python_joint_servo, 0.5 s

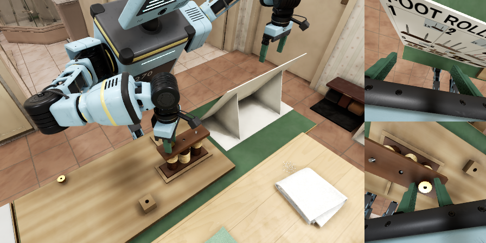R joints 136 42 -88 99 -78 99 -158, 524 -210 160, 0 1 -100, 59 -81 -1, 36. L joints 4 131 41 99 125 -89 33, 483 343 252, 0 0 -100, 0 -100 0, 110. Torso joints 322. Base. Camera 900 -457 702, -56 44 -71, 64 77 -2
right.servo_j([2.365, 0.733, -1.539, 1.725, -1.369, 1.720, -2.760])
right.gripper.move(0.036)
left.servo_j([0.065, 2.289, 0.720, 1.723, 2.190, -1.551, 0.574])
left.gripper.move(0.110)
torso.move(0.322)
base.move(0.000, 0.000, 0.000)

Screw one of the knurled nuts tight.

right.servo_j([2.364, 0.733, -1.540, 1.726, -1.370, 1.718, -2.727])
right.gripper.move(0.000)
